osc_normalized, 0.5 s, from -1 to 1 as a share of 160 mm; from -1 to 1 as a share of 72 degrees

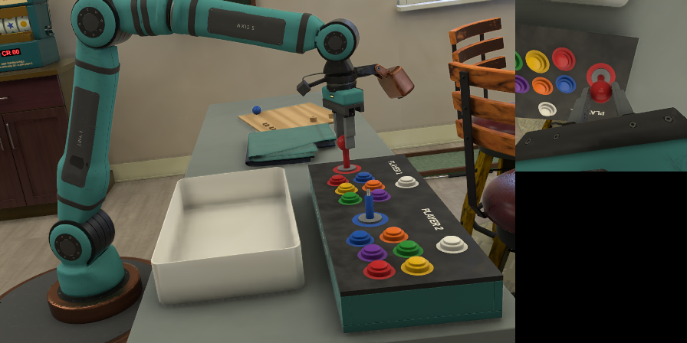R 738 -304 880, 0 0 -100, -16 99 0, 35. Base. Camera 393 -1473 1238, 11 94 -32, 98 -16 -12

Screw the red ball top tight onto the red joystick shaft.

[-0.003, 0.000, 0.000, -0.004, 0.003, -0.833, 0.47, 0.000, 0.000, 0.000]
